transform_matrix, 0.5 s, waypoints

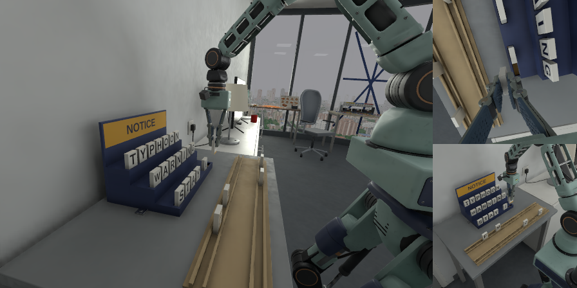R 532 -137 123, -2 1 -100, 100 -2 -2, 11. Base. Camera 392 544 312, 18 -94 -28, -98 -21 6
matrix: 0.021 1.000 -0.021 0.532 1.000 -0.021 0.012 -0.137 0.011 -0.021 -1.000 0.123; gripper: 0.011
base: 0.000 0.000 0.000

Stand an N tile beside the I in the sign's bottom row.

matrix: 0.021 1.000 -0.012 0.558 1.000 -0.020 0.009 -0.151 0.009 -0.012 -1.000 0.115; gripper: 0.000
